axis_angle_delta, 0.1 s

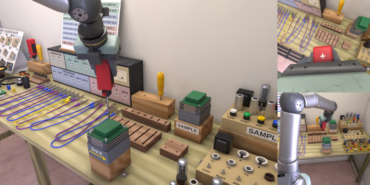R 486 -243 309, 44 24 -87, 47 -88 0, 42. Camera 22 -727 539, 72 56 -41, 61 -79 -3

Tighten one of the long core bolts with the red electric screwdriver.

position: 0.1 0.0 -0.6; rotation: -0.89 0.42 -0.17 0.3; gripper: 3.2
